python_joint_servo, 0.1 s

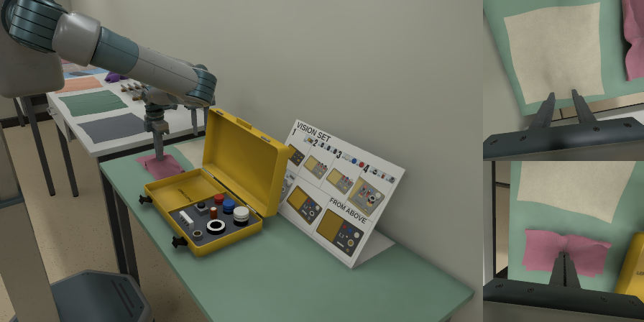R joints 63 11 -107 99 -121 74 -82, 441 31 38, 0 0 -100, -2 -100 0, 2. L joints 62 18 -83 64 66 -77 -48, 685 119 58, 0 0 -100, -99 10 0, 43. Torso joints 912. Base. Camera -88 -1262 743, 52 72 -47, 81 -58 1
right.servo_j([1.102, 0.192, -1.870, 1.731, -2.109, 1.296, -1.439])
right.gripper.move(0.002)
left.servo_j([1.074, 0.307, -1.451, 1.119, 1.151, -1.335, -0.836])
left.gripper.move(0.043)
torso.move(0.912)
base.move(0.000, 0.000, 0.000)

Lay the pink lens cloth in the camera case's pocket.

right.servo_j([1.098, 0.190, -1.872, 1.724, -2.111, 1.292, -1.442])
right.gripper.move(0.005)
